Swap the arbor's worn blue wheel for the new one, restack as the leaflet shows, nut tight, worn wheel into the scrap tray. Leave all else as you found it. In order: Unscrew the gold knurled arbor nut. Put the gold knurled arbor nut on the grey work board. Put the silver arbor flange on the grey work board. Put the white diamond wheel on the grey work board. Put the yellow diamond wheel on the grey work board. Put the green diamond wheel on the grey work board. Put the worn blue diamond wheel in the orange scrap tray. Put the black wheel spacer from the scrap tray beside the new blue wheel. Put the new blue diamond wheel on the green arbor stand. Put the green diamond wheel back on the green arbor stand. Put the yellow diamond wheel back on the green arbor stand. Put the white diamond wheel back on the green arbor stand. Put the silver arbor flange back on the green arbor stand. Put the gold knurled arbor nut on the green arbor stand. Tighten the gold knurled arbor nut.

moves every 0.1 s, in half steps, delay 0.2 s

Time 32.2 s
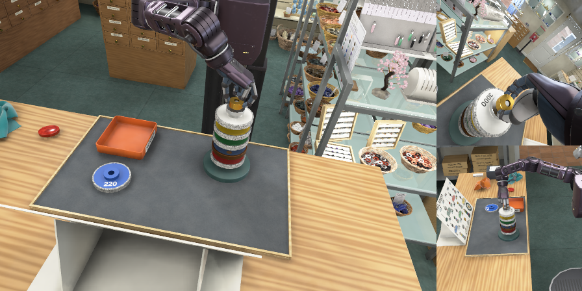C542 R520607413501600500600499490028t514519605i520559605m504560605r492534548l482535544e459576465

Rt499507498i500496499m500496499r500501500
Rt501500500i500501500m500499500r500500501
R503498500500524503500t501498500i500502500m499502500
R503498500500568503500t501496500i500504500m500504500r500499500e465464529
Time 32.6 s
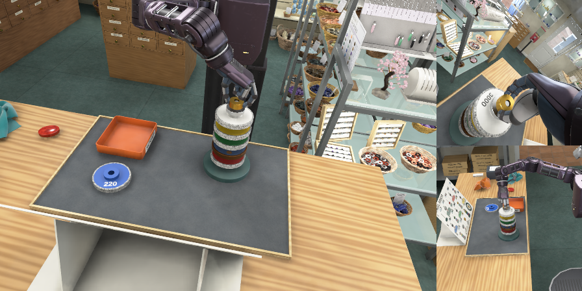C542 R520607413501600500600499490029t513518604i520560605m505560605r492535547l482535543e459576465

R501498501500602500500t500494500i500506500m500506500r500500502l500500501
R501498504499612499500r500498503l500499503
R504498504499610499500t499497500m501502500r500499505l500498505e515408540
R506500503500610500500l500499503
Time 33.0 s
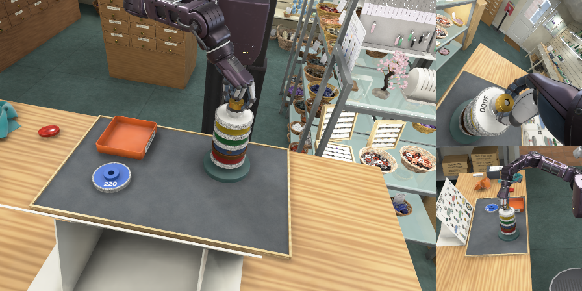C542 R520607412500600501582501442039t514513604i520565605m505565606r492534549l482535543e454569470

R504500502500610500500t499500500
R504498502500612500500r500501503l501499503
R503498500499616501500l501499503e589460495
R503498500499618501500e604474490
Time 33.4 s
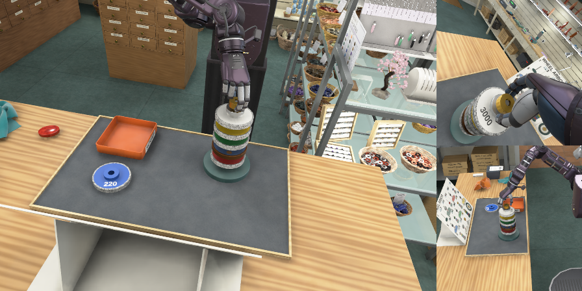C542 R520607413501600501506501400043t513512604i520567605m506567606r492533553l482533548e466548477

R504500502499598501500t500505500i500495500m500495500
R504500502500558503500
R503500503501520501500t500505500i500495500m500494500
R500500503t500504500i500495500m500494500
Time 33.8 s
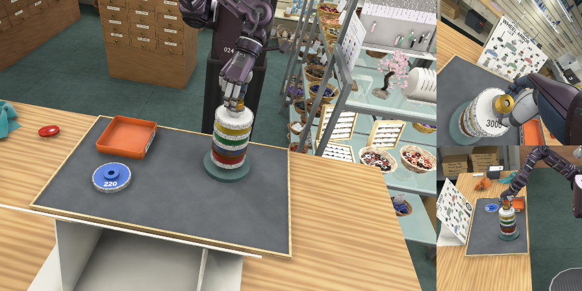C542 R521607413500600499446500416038t513514605i520564605m506564606r492534555l482533550e481545475

Rt500504500i500495500m500499500
Rt500501500i500499500m500498499
R503498503500482500500t500507498i499497499m500496498r500500499l500500499e488494505
R503500503500440500500t501512497i499494498m499493497r500500497l500500498
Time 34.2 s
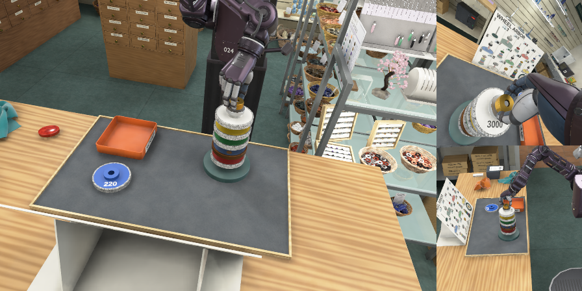C542 R520607412500600500442500418032t513517605i520560606m506561606r492534555l482533550e483545475

R503500503500404500500t500511498m500494498e401526503
R500498503500388500500m500494498l501500498
R500498503500384500500t499511498m500493498r500500498l501501498
R500498503499384499500t499513497i499494499m500492498r500500498
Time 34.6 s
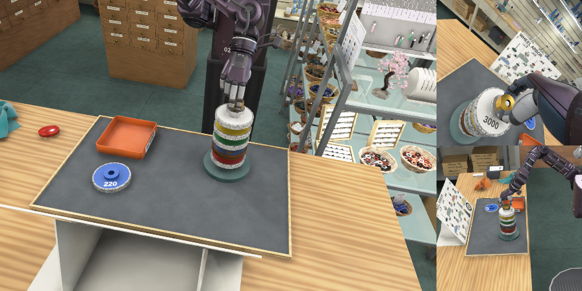C542 R521607413500600501496501400029t514519604i520560605m505560605r492534553l482533548e467550476

R501498501499388499500t498513497r500500498l500500498
R501498501499388499500r499500498l500500498
R501498501500388500500i499493499r499500498
R500498500501388499500e520564463
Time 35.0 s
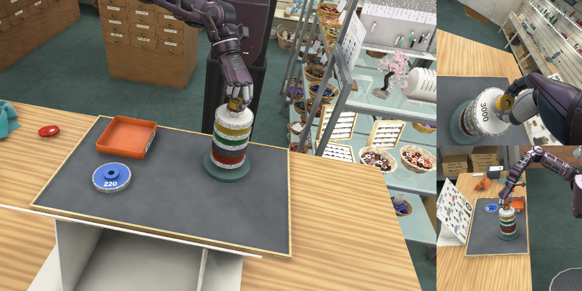C542 R520607413499600500562500422029t514519604i520560605m505560605r492534551l483533546e455561474

R501498501501394499500t498512497r500501498l500501499
R503498503500434497500
R501498501500474497500t498509498i499495499m500494498l500500499
R501498501500494500500t500503500i500499500m500499500r500499501l500499500
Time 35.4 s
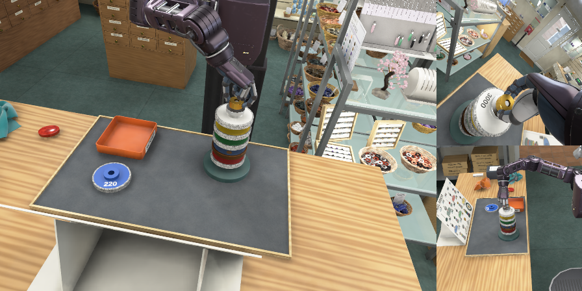C542 R520607413500600500599500488029t514519604i520559605m505560605r492535548l482534544e459576465

R501498501499510501500t500499500i500502500m500502500
R501498501500550503500t500497500i500504500m500504500l500500501e470472524
R501500501501590501500t500495500i500506500m500505500
R503498503500608500500t499495500i500505500m500505500r500500503l500500502e472426544
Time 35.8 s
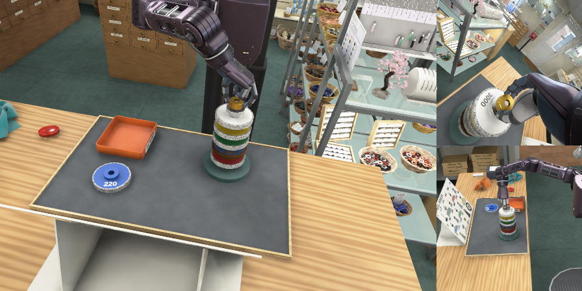C542 R520607412500600500599500483032t514517605i520561606m505562605r492534549l482533544e459576465

R504498504499612499500i500503500m500502500l500500503
R506498503499610499500i500501500r500499503
R506500503500610500500r500500502e559412527
R504498502500612500500t499500500r500500502l500500501
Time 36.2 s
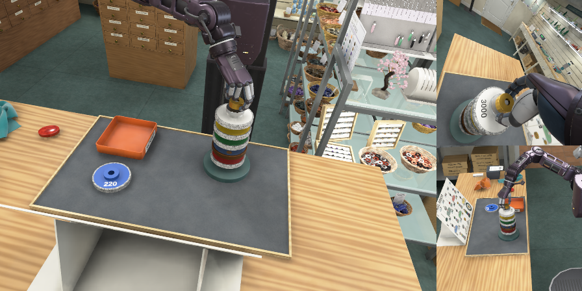C542 R520607413500600500560501420042t514512605i520567606m505567605r492533552l482533547e454562473

R503498500499616501500l500500501e589450503
R503498500499616501500r500500502l500500501
R503498500499612501500t500505500i500495500m500495500l501499502e607480490
R504498502500576503500
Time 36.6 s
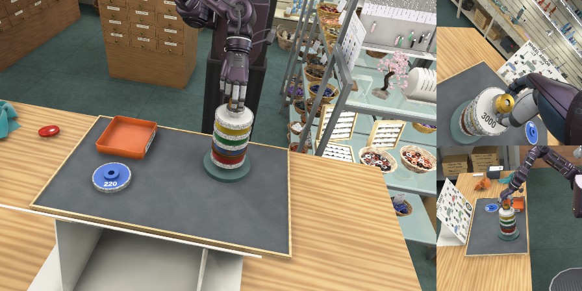C542 R520607413501600500473500404042t513512605i520567606m505566605r492533554l481533548e474546476

R504498504500534503500t500505500i500494500m500495500r500501501
Rt500504500i500494500m500495500
R500500503t500504500i500497500m500499500
Rt500502499m500499499
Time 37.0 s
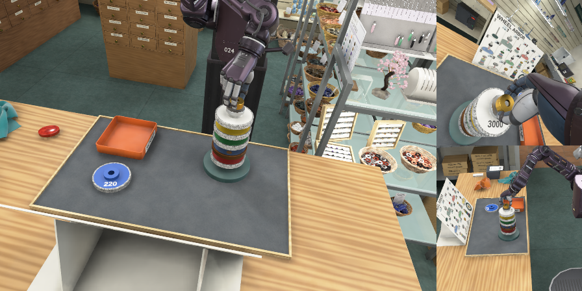C542 R520606413500600500442500418033t513517605i520562606m505562606r492534555l482532550e484545475

R503500503500494500500t500508499i499496499m500497499r500500499l500501499
R501500501501458499500t501513497i499493498m500493498r500500497l500500498
R501500501501414499500t501515497i499491498
R501500501500390500500i499490498m500492498l501500498e388538501
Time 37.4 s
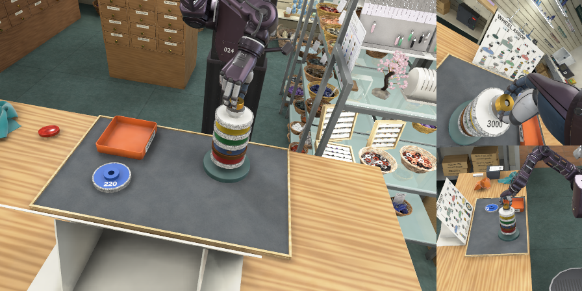C542 R520607413500600500446500416030t513518604i520561606m505561605r492534555l482533549e483545475

R503500503499386499500t501515497r500500498l501501498
R503498503500386500500r500500498
R503498503500388500500r500500498l500500498
R503500503500390500500
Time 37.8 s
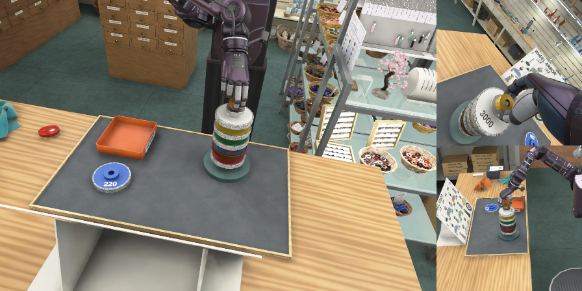C542 R520607413500600500520500402029t513519605i521560606m505560605r492534552l483533547e464552475

R503500503500390497500r500500498l500500498
R501500501501388499500e509568465
R503500503500388500500
R504500504499416499500t500514496r500501498l500501499
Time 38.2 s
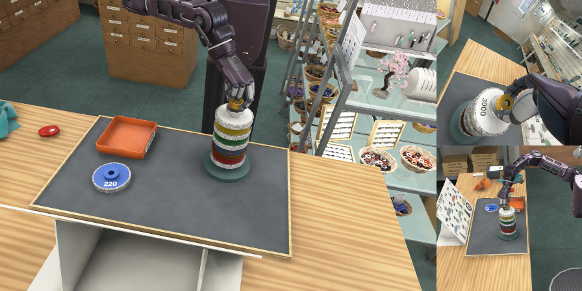C542 R520606413500600501584500446029t513519605i521561606m505560605r492534550l482533545e453568471

R503500503499460499500t500513497i498491498m500493498r500500499
Rt500506499i499497499m500497499
Rt501500500i500501500m500501500r500499501l500499501
R501500501501532501500t501498500i501503500m500503500r500500501e481482515
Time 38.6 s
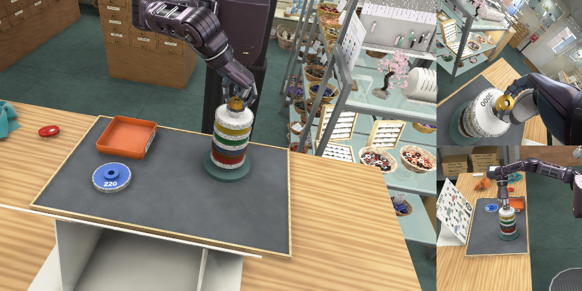C542 R520606413501600500600499490029t513518605i520560606m505560605r492534548l482534544e460576465

R501500501500578503500t501496500i501505500m500505500
R501498504499606501500t500494500i500506500m500507500r500500502l500500501
R504496504499610499500i499504500m500504500r500500503l500500501e489416545
R506498503499610499500t499497500i499501500r500500503l500501503
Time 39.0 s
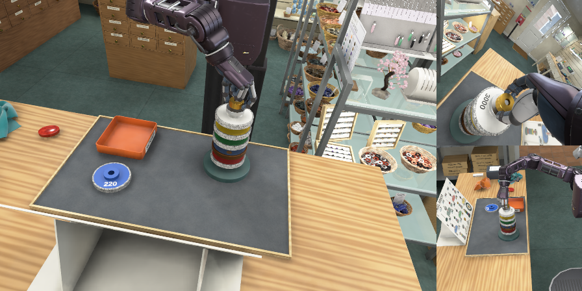C542 R520607412499600500590501456036t514516605i521564606m505564605r492534549l482533545e456572468

R504498502500610500500r500500503l500500503
R504498502500612500500r499500503
R503498500499614501500t500501500l500499503
R503498500499616501500e592464492
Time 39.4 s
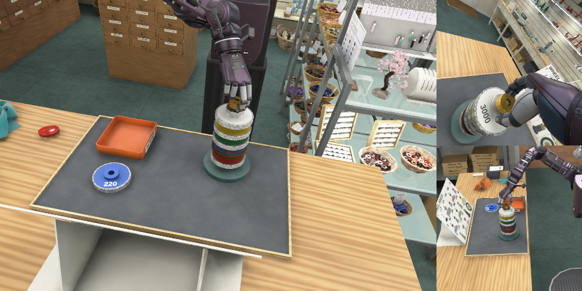C542 R520607413500600501532501405043t513512605i520567606m505567606r492534553l482534548e459554476

R503498500499616501500r500500501e604478490
R503500500499590501500t500505500i500495500m500495500
R504498502500548503500
R503498503501516501500t500505500i500494500m501495500
